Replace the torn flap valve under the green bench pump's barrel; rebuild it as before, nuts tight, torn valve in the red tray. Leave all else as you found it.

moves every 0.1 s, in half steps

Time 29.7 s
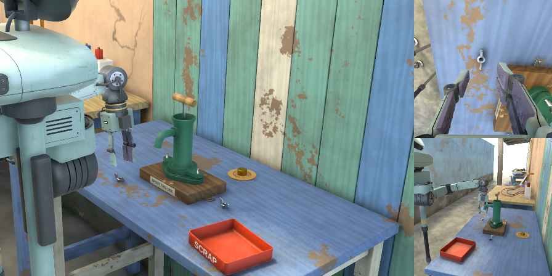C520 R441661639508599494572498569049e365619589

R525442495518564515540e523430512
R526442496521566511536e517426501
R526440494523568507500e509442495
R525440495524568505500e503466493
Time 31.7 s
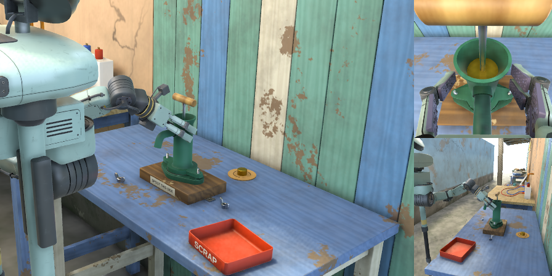C520 R485638636562556555567500425088e365639588

R512512512506500494460
R504508507502500496460
R500504504501500497460
R499500503500500500460
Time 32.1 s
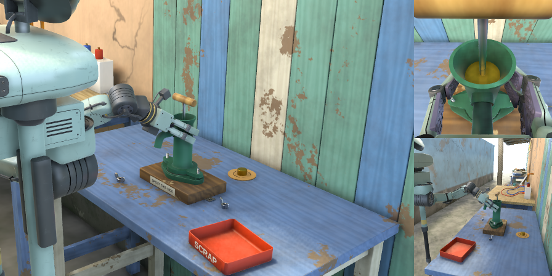C520 R487639638564552557566500425070e366642587

R500500500498498501460
R500500500500498500460
R500502500500500500490
R500500500500500500490
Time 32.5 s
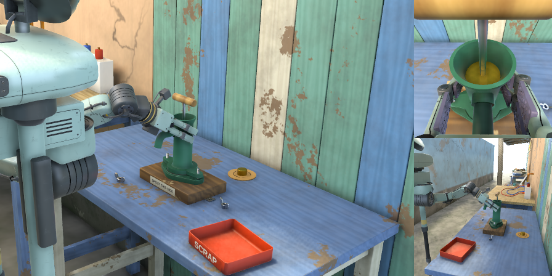C520 R487639638563553557567500426057e366642587

R500500500500500500490
hold
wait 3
R500490500
R500476500
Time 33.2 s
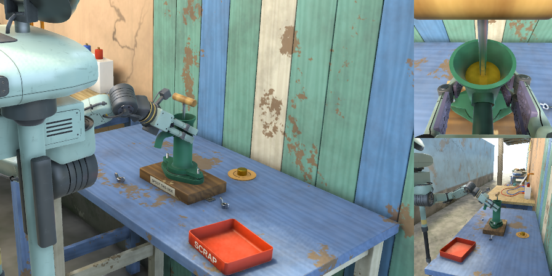C520 R487639638563553557567500426057e366642587

R500460500
R499446498502500499500
R495440496
R495446499
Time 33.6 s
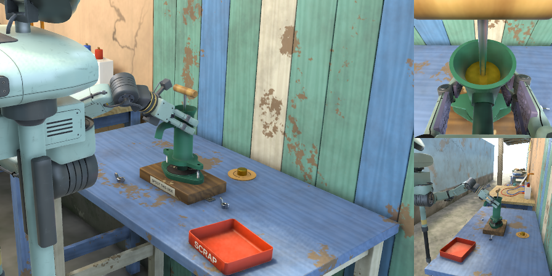C520 R487631638563554556567500426057e367636590

R491462508
R484478521
R470486543502496499500
R459486564500492500500
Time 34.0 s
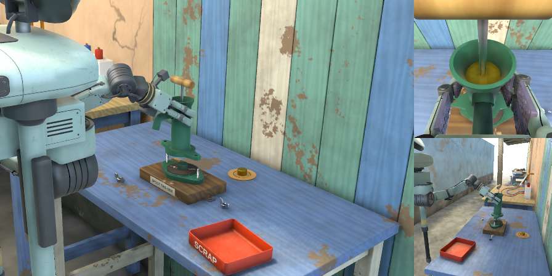C520 R484627644563553557568500426057e366634589

R452490575500486500500e494498494
R448496580502480499500e494496494
R446500581502478499500e495496496
R447500583500476500500e498496501
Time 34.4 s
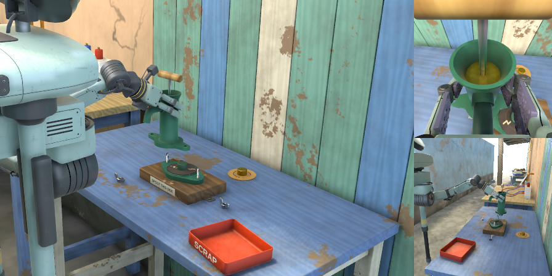C520 R473628662555553565577500436057e365635588

R449500582500476500500e507492508
R448502580500476500500e507494508
R451512571500480500500e505504504
R460526561500486500500e503512501
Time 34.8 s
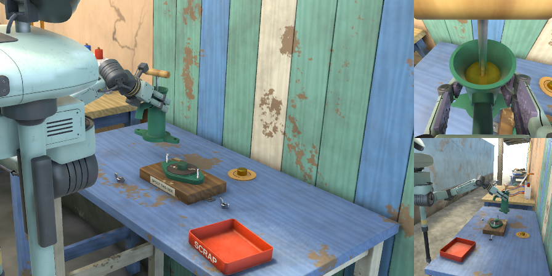C520 R462631680543553573586500450057e367635590

R469544549500492500500e503524498
R474558539e500534493
R481560527e499534491
R485550518e499528491
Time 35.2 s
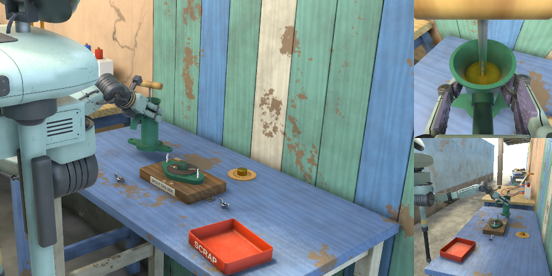C520 R456645691540553575588500453057e367643588

R492536507e500520493
R497524499e498516492
R500510496e501510497
R500504496e499504498
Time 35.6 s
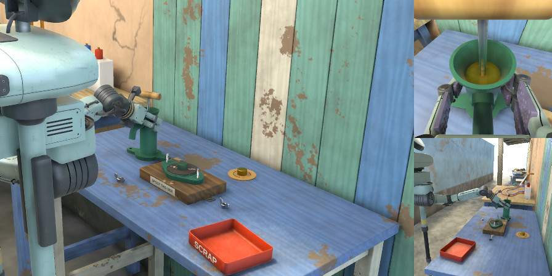C520 R455653692540553575588500453057e368647587

R500496496e496498498
R501502497500500500524e497496499
Re500498500
R499502498
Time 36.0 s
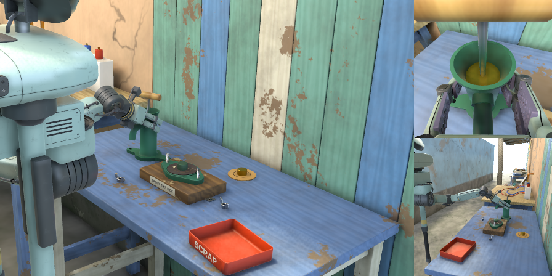C520 R455652692540552575588501453062e367647587

hold
hold
hold
hold
hold
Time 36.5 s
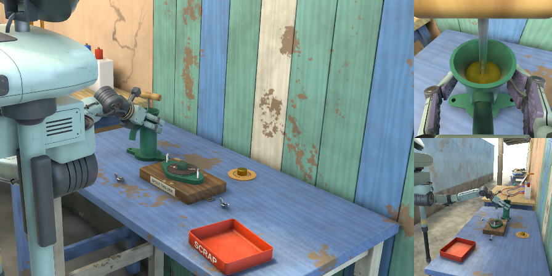C520 R455653692540553575588500453081e367647587

R495494491495500503512
R490484480489498504500
R480470463478498511500
R474462448470500516500
